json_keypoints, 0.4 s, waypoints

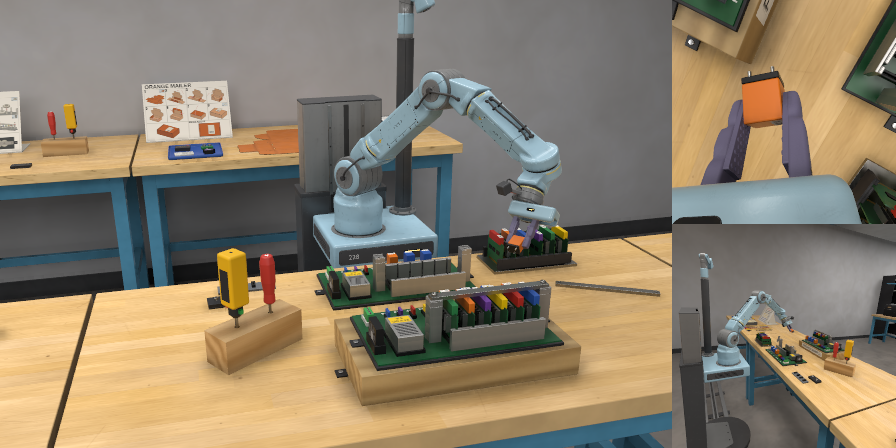R 650 196 154, 36 -49 -79, -81 -58 -1, 27. Base. Camera 1901 -507 686, -92 22 -33, 24 97 -2
{"arm": {"points": [607.0, 254.9, 249.6, 669.1, 209.5, 154.5, 631.3, 182.4, 154.2]}, "base": [0.0, 0.0, 0.000]}

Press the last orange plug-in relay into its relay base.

{"arm": {"points": [541.5, 185.9, 279.7, 562.0, 165.2, 162.9, 543.5, 157.5, 162.7]}}
